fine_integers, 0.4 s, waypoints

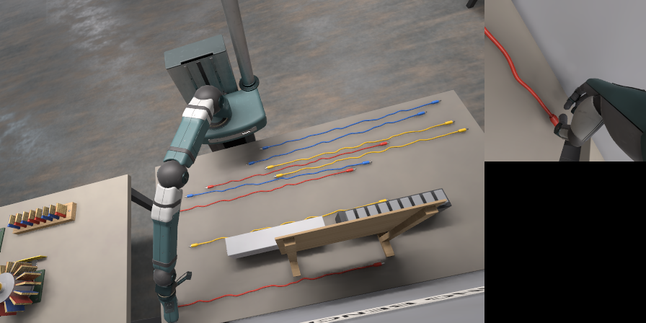R 740 -357 841, -1 -36 -93, 100 -3 0, 5, tips 17 33 106, 18 61 108, 6 43 74. Base. Camera 778 141 2004, -46 -7 -89, 20 96 -18
74046,-35729,84058,20516,19920,-3833,473,1740,3268,10603,1790,6142,10780,644,4340,7437,0,0,0

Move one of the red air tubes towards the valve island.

73383,-35492,80779,20533,19893,-3873,452,1733,3215,10650,1746,6158,10789,644,4344,7456,-2,0,0
